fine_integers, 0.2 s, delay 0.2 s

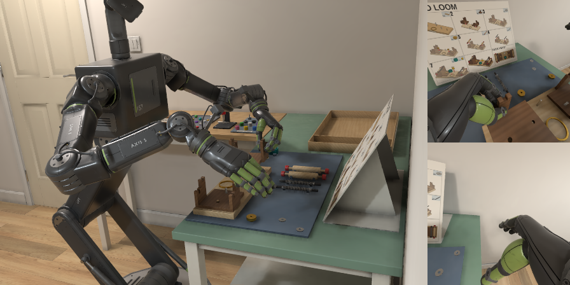R 585 -313 174, 36 28 -89, 87 -44 22, 96, tips 15 -12 123, 21 106 124, 4 106 125, -13 107 122, -28 104 102. L 479 94 118, -10 -58 -81, -99 16 1, 5, tips 15 -35 125, 20 -56 125, 4 -53 125, -13 -50 122, -28 -51 109. Base. Camera 927 -1214 608, -41 85 -31, 91 41 -9
58523,-31346,17419,-25233,-16465,-7283,9600,1504,-1205,12306,2110,10566,12423,398,10634,12532,-1252,10671,12162,-2813,10438,10221,47861,9378,11845,16875,-19824,5388,459,1525,-3483,12459,2046,-5562,12517,378,-5322,12478,-1314,-5049,12152,-2807,-5150,10947,0,0,0

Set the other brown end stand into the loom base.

58589,-31368,17349,-25238,-16462,-7272,9600,1492,-1200,12307,2112,10562,12425,393,10631,12533,-1256,10666,12164,-2815,10434,10224,47293,9775,10841,16800,-19815,5350,0,1426,-5682,11559,2004,-4494,12112,441,-4633,12126,-1256,-4782,12033,-2801,-5146,10947,7,2,1
